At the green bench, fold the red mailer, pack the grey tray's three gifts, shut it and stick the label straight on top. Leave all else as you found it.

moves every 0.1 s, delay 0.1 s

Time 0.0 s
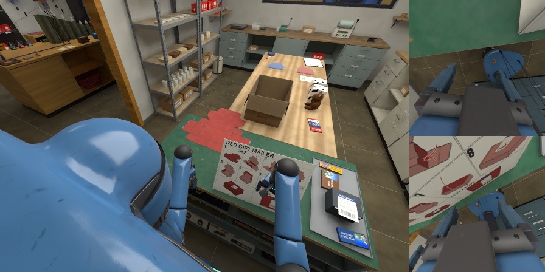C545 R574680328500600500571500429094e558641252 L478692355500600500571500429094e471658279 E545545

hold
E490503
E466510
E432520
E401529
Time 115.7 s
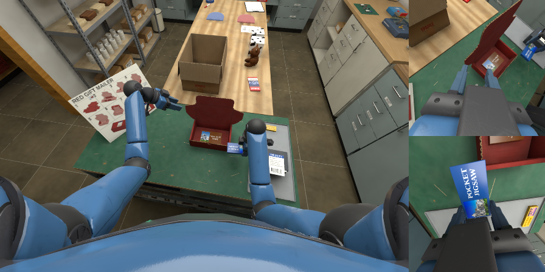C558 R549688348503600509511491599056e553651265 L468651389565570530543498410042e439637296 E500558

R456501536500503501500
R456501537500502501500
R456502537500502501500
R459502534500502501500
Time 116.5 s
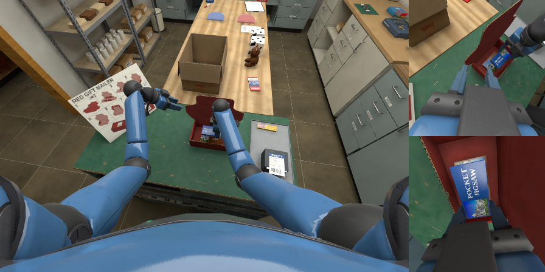C558 R519690372502600509518491598056e541639291 L468651389565570530543498410042e440637296 E500558

hold
hold
hold
R500509502496500501500
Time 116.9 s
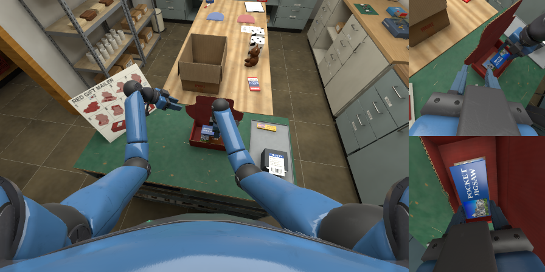C558 R519689372502600509518491598056e540639291 L468651389565570530543498410042e439637296 E500558

R500518504493500501500
R500525505494500501500
R501529503497500501500
R501527501499500501500
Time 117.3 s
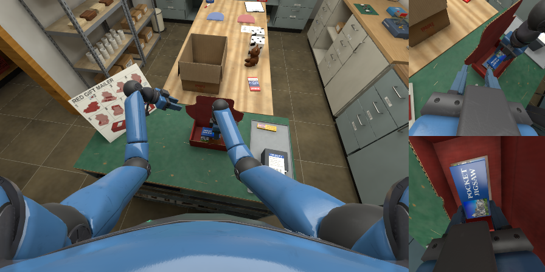C558 R519700374500600500518500598056e540635297 L468651389565570530543498410042e440637296 E500558

R500521500
R500514499
R500509499
hold
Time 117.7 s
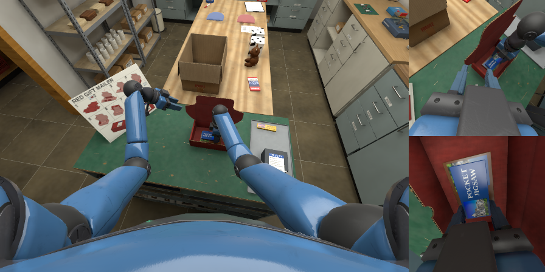C558 R519708374500600500518500598056e540634298 L468651389565570530543498410042e439637296 E500558

hold
hold
R500501500499500500514
hold
hold
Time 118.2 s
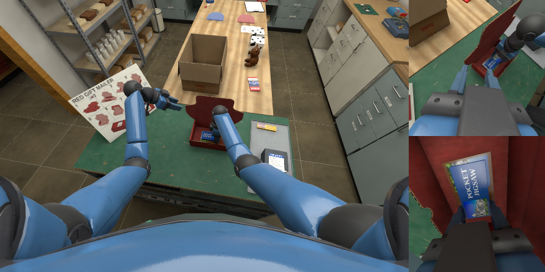C558 R519708374500600500518500598057e539634299 L468651389565570530543498410042e439637296 E500558

R500500500
hold
hold
R500491499501500500500
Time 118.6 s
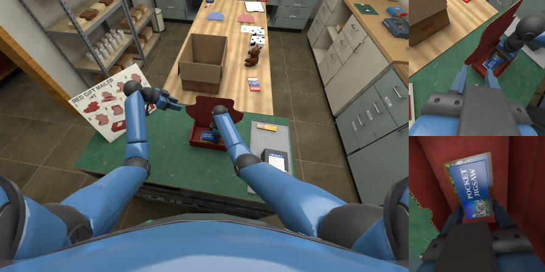C558 R519708374500600499518501598070e540634298 L468651389565570530543498410042e439637296 E500558

R500475499
R502463497503500499500
R504456494508500498500
R516461492512500498495
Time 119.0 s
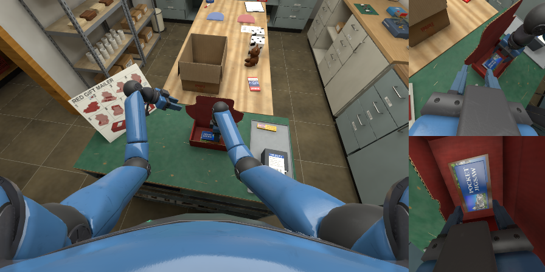C558 R520696373501600504518496598070e541638292 L468651389565570530543498410042e439637296 E500558

R537475493512501499500
R554487496511502500492
R560493499511501500500
R560494502510501500496
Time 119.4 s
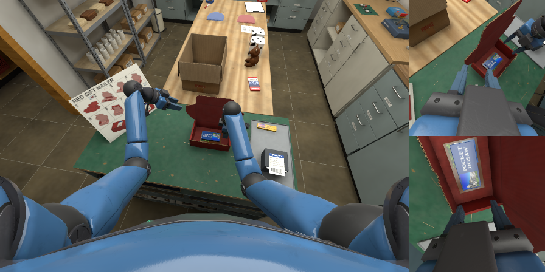C558 R537686371502597522519478596062e550646280 L468651389565570530543498410042e440637297 E500558

R558494506507502500500
R556494511
R554494516500501499500
R553494520498502499500
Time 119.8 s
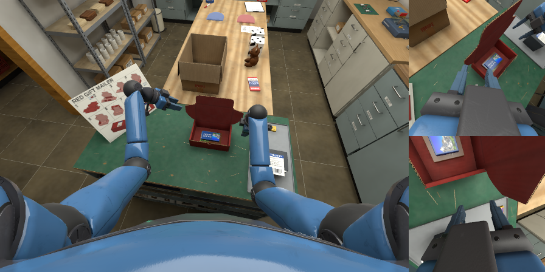C558 R563683375502595530521470593058e557646281 L468651389565570530543498410042e439637296 E500558

R552495525495502499500
R552495528493502499500
R551494530492501500500
R547495528492501500500
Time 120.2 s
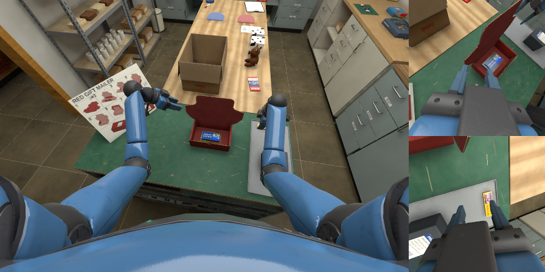C558 R586681386503598522523478595058e568634299 L468651389565570530543498410042e439637296 E500558

R539495523494501499500
R527496516496501499500
R512497507
hold
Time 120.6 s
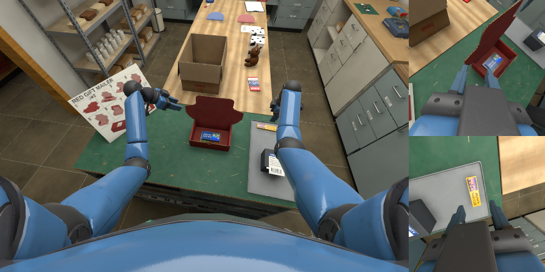C558 R601680395503599513524486596058e575620310 L468651389565570530543498410042e439637296 E500558

hold
R499499500500500500500
R499500500
R500504500e500504500 L500504500e500504501
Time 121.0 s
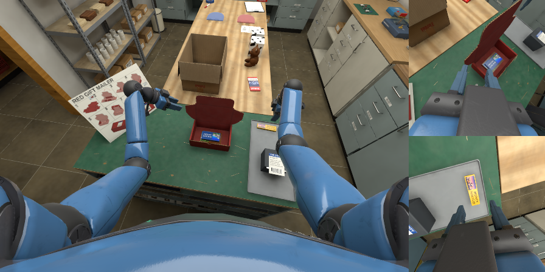C558 R601679395503599513524486596058e575621311 L468651389565570530543498410042e440637296 E500558

R500512500e500512500 L500511500e500511501
R500519500e500518500 L500519500e500518500
R500523500e500520500 L500524500e500521499
R500524500e500520500 L500524500e500521499
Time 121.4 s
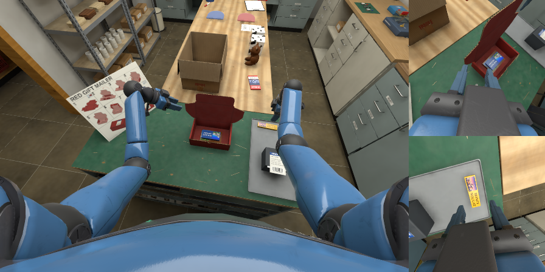C558 R601680395503599513524486596058e575622311 L468652389565570530543498410042e439638296 E500558

R500521500e500520500 L500521500e500520500
R500519500e500520500 L500519500e500520500
R500520499e500521500 L500519499e500520500
R500517499e500521500 L500516499e500519501
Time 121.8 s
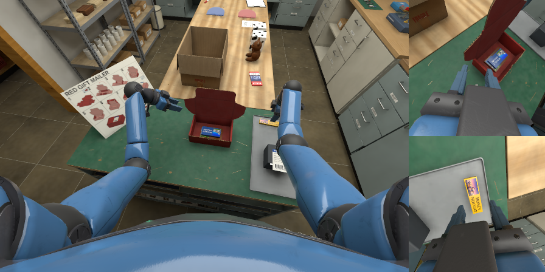C558 R601681395503599513524486596058e575622310 L468653389565570530543498410042e439638296 E500558

R500510500e500517500 L500510500e500515502
R500502500
hold
hold
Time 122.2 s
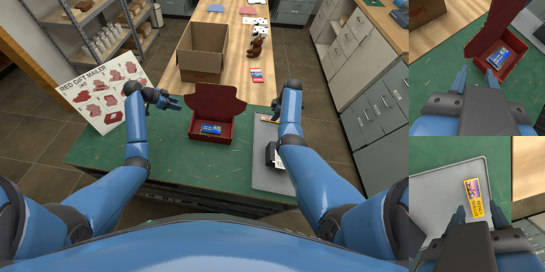C558 R601679395503599513524486596058e575620310 L468651389565570530543498410042e439636296 E500558

hold
hold
R500508500
R501516499500500500494
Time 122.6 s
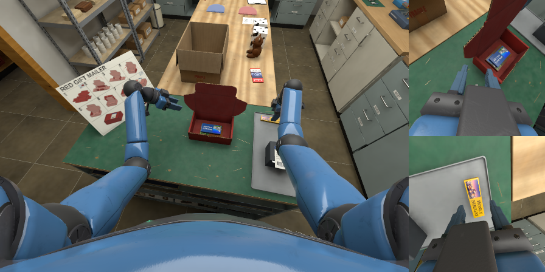C558 R601680395503599514524486596058e575621311 L468651389565570530543498410042e439637297 E500558

R501519499
R501520499500500500490
R500517499
R500512499
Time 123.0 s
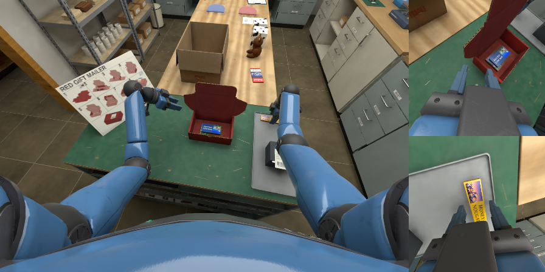C558 R601688394503599513524486596048e575620311 L468651389565570530543498410042e439637296 E500558

R500506500
hold
hold
R500500500500500500460
